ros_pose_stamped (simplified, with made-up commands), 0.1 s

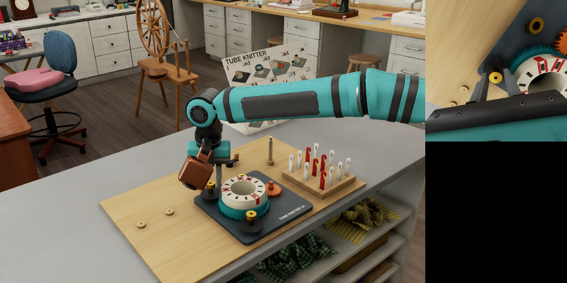R 643 302 73, 0 0 -100, -67 -74 0, 32. Camera -82 839 674, 71 -54 -46, -62 -78 -5
pose: {position: {x: 0.6432, y: 0.3015, z: 0.0729}, orientation: {x: -0.933, y: 0.361, z: -0.001, w: 0.001}}
gripper: {position: 0.0324}

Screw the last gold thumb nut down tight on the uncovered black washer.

pose: {position: {x: 0.6432, y: 0.3014, z: 0.0735}, orientation: {x: -0.873, y: 0.487, z: -0.001, w: 0.000}}
gripper: {position: 0.0264}
